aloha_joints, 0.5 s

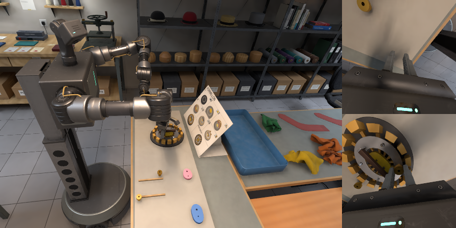R joints 96 16 -112 98 -69 3 16, 510 -125 75, 0 0 -100, -40 -91 0, 25. L joints 103 14 -118 120 -63 -1 -66, 419 120 85, 0 0 -100, -98 -20 0, 24. Torso joints 745. Base. Camera 328 -964 904, 20 77 -61, 98 -20 7
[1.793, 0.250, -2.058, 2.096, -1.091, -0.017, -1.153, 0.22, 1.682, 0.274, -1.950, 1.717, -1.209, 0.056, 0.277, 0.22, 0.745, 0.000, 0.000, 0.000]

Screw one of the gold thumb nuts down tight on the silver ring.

[1.799, 0.251, -2.054, 2.098, -1.093, -0.010, -1.151, 0.22, 1.688, 0.273, -1.950, 1.712, -1.215, 0.069, 1.473, 0.15, 0.742, 0.000, 0.000, 0.000]
